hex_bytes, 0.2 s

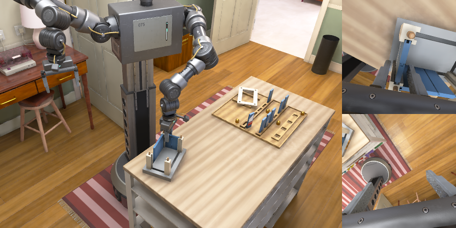R -430 696 1084, 0 100 0, -89 0 -45, 110. L 20 1044 1173, 0 100 -1, -38 -1 -92, 35. Base. Camera 1141, 2 61 79, 100 -3 0

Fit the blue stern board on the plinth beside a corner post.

8008008008008008000008037F5748800800800ADE800800800
